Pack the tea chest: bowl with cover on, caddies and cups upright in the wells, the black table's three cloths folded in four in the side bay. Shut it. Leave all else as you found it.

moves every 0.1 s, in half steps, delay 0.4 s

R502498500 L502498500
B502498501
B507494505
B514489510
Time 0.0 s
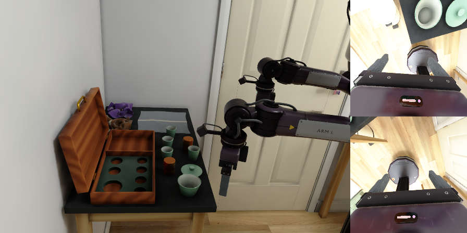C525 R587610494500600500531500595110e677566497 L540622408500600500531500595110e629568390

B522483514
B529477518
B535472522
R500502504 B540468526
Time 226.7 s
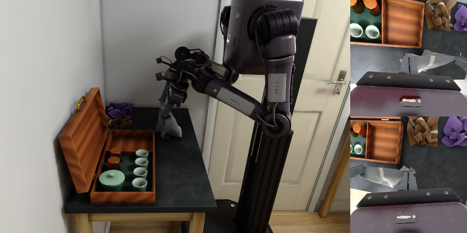C525 R489608536464591480473510596002e573589593 L492610497466593513496485599003e588590452

hold
hold
L502498498
R500490500e496492500 L502490498e500492504
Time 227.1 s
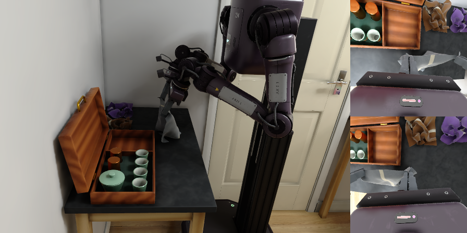C525 R489606536464591480481513597002e571589594 L492608496462591514499485599003e588590450

R502476500e496478500 L502476498e500478504
R502462502e494464502 L502462500e498466502
R502450502e490458505 L504450500e496460504
R502446500e487456507 L504448498e496460504
R502454500e494460502 L502456498e498460502
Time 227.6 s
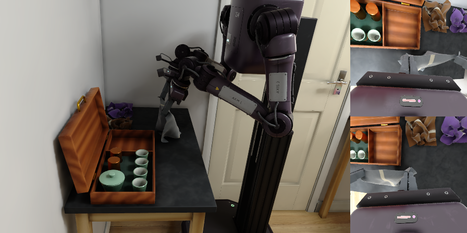C525 R489605536464591480480513597002e571588594 L492606496462591514499485599003e588589451

R502460500e498460500 L500458500e498460502
R502460500e500460498 L502458500e498460502
R502458502e498460500 L502458498e498460500
R502458502e498460500 L502460498e500460500
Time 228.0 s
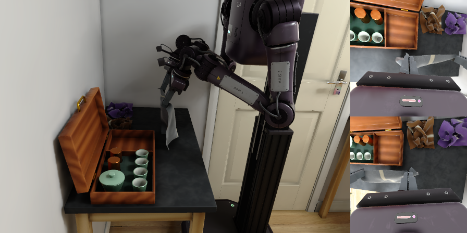C525 R489595536464591480480513597002e569580595 L492596496462591514499485599003e588581451

R502466500e504460494 L502466500e502458498
R502480500e511470489 L502480498e502466496
hold
L504500498
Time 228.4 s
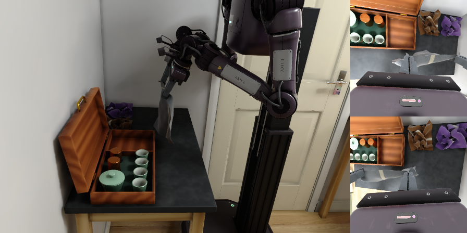C525 R489586536464591480480513597002e569571595 L492587496462591514499485599003e588572451

hold
L502498500
R502498502
hold
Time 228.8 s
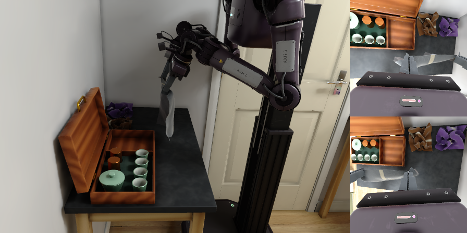C525 R489582536464591480480513597002e571564593 L492583496462591514499485599003e588566451

hold
hold
hold
hold
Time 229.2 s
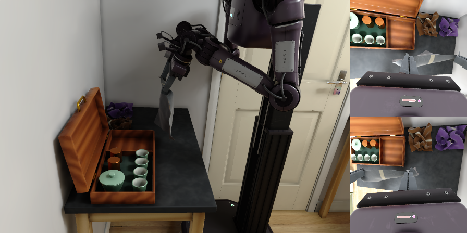C525 R489582536464591480480513597002e571565594 L492583496462591514499485599003e588566451

hold
hold
hold
hold
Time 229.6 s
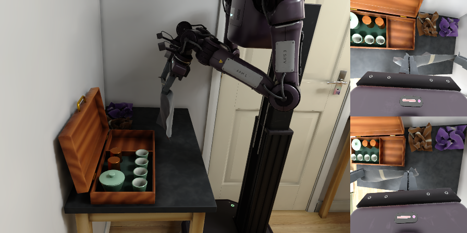C525 R489582536464591480480513597002e571565594 L492583496462591514499485599003e588566451

hold
hold
hold
hold
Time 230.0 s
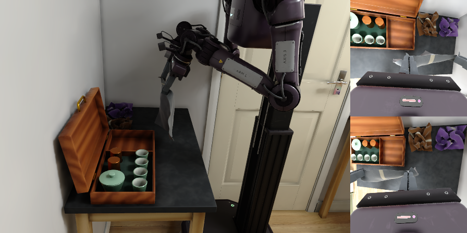C525 R489582536464591480480513597002e571565594 L492583496462591514499485599003e588566451

hold
hold
hold
hold
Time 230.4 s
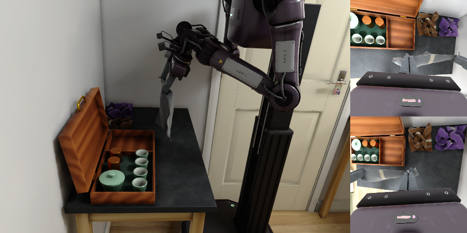C525 R489582536464591480480513597002e571565594 L492583496462591514499485599003e588566451

hold
hold
hold
hold
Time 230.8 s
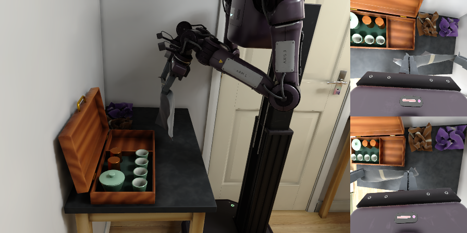C525 R489582536464591480480513597002e571565594 L492583496462591514499485599003e588566451

hold
hold
hold
Re509502493
hold
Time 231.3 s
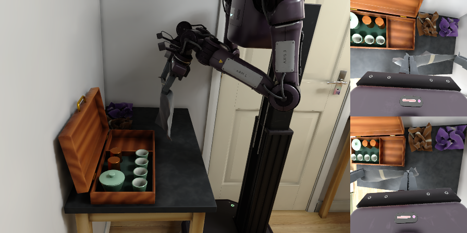C525 R489582536464591480480513597002e571565594 L492583496462591514499485599003e588566451

R502498500500500500500
hold
hold
hold
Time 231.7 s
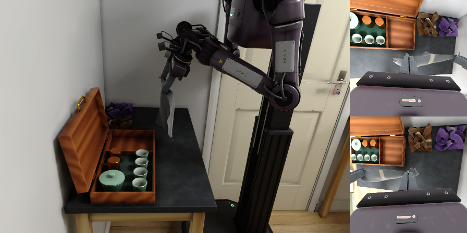C525 R489582536464591480480513597002e572565593 L492583496462591514499485599003e588566451

hold
hold
hold
hold
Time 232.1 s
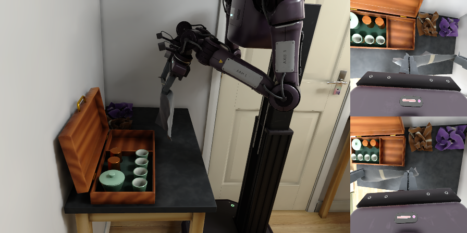C525 R489582536464591480480513597002e573565592 L492583496462591514499485599003e588566451

hold
hold
Re506500496
Re519500489
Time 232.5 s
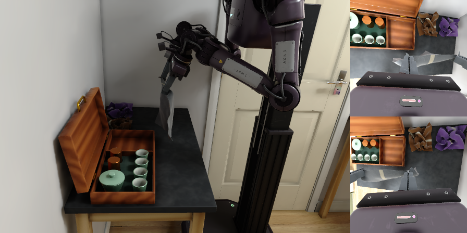C525 R489582536464591480480513597002e573565592 L492583496462591514499485599003e588566451

Re525500484
Re525502482
Re523502482
R498498504 L498500500
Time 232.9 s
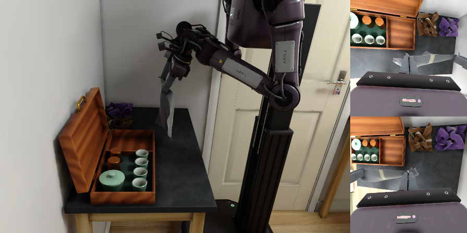C525 R489582536464591480480513597002e573565592 L492583496462591514499485599003e588566451

R494500506e509502483 L494500504
R487502507500500502500e507502478 L487500507
R483502511e503504478 L481500511500500502500
R479504513e500504474 L477500512
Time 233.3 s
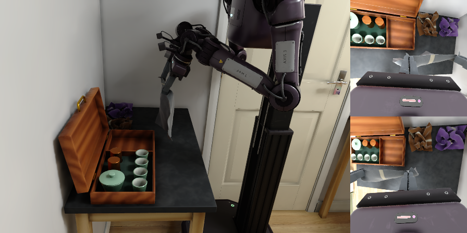C525 R489582536464591480480513597002e579565588 L492583496462591514499485599003e588566451

R475504514502500502500e498504472 L475502514500500504500
R475506516500502504500e498504470 L475504516
R479510515500502504500e500504468 L477506514
R485516513 L483512513502500502500
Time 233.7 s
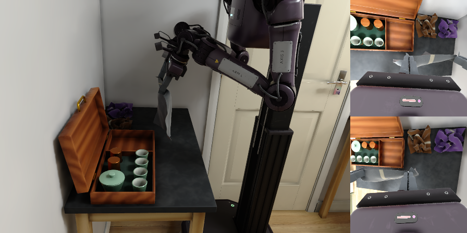C525 R485583538464591480480513597002e580566583 L488584498461591514499485599003e585566452

R491522511 L491520511
R501526508 L501526508
R510526505 L510528503
R514526503 L514528501
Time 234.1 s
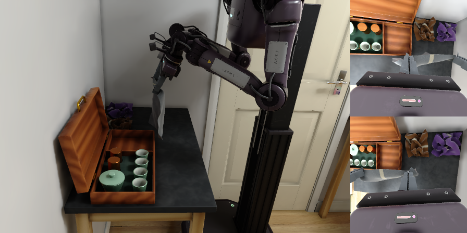C525 R480585541462590480480513597002e581566576 L482585502460591514499485599003e579567452

R516526501 L518526501
R520526503 L522524503500502498500
R524524504500500498500 L524524504
R524520502 L524522502500500498500
